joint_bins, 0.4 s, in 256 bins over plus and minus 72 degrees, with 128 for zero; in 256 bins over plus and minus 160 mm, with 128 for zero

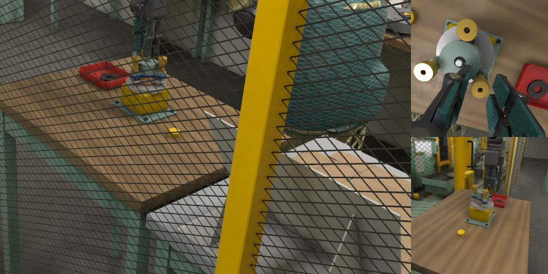R joints 153 32 36 110 -44 -70 47, 656 -182 178, 1 0 -100, -6 -100 0, 31. Torso joints 433. Camera 1785 897 726, -71 -53 -46, -64 76 12

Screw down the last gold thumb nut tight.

117 138 145 128 116 117 51 71 127
